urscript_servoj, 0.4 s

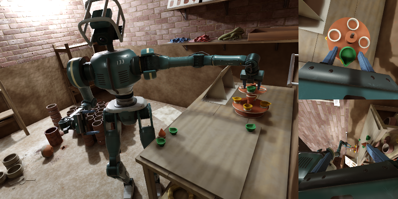R joints -33 8 17 125 -68 87 -16, 234 -127 184, 19 98 11, 35 4 -93, 110. L joints 109 114 -102 63 -127 92 92, 54 823 210, -36 29 -89, 61 79 2, 63. Torso joints 411. Base. Camera 1015 255 655, -90 -7 -43, -1 99 -13
servoj([-0.5795, 0.1413, 0.2933, 2.1771, -1.1889, 1.5252, -0.2816]) # right
rq_move(0) # right
servoj([1.9104, 1.9862, -1.7726, 1.1057, -2.2216, 1.6121, 1.6034]) # left
rq_move(109) # left
set_torso([0.411])
set_base([0.000, 0.000, 0.0000])

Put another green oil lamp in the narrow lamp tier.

servoj([-0.5800, 0.1415, 0.2941, 2.1787, -1.1882, 1.5251, -0.2807]) # right
servoj([1.8951, 1.9974, -1.6819, 1.3261, -2.2208, 1.7783, 1.6948]) # left
set_base([0.000, 0.000, 0.0001])
